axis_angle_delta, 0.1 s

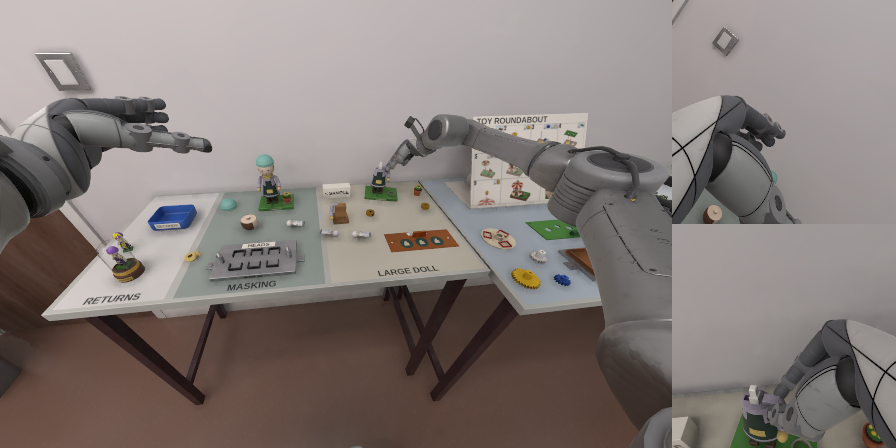R 866 -293 115, 19 55 -81, 93 -38 -4, 0, tips 17 38 134, 18 61 136, 7 48 71, -11 45 63. L 485 157 377, 68 -71 -17, -73 -67 -12, 104, tips 9 10 133, 25 -112 135, 7 -113 135, -11 -113 131. Base. Camera 140 -11 465, 77 -10 -62, -13 -99 0

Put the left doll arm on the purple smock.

right position: 0.0 0.0 -0.4; gripper: 0.0; thumb: 0.1 0.5 -0.1; index: 0.1 -0.5 -0.1; middle: 0.0 0.0 -0.1; ring: 0.0 0.0 0.0
left position: 0.0 0.0 0.0; rotation: 1.00 0.02 -0.01 0.1
base: 0.0 0.0 0.0
